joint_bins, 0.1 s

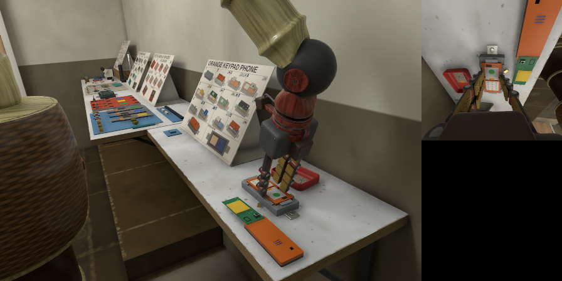R joints 53 45 27 69 28 51 27, 493 -443 805, 19 35 -92, -97 20 -13, 40. Torso joints 249. Base. Camera 90 -770 1112, 55 75 -36, 79 -61 -6

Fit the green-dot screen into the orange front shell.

128 127 128 128 128 128 128 94 128 128 128 128
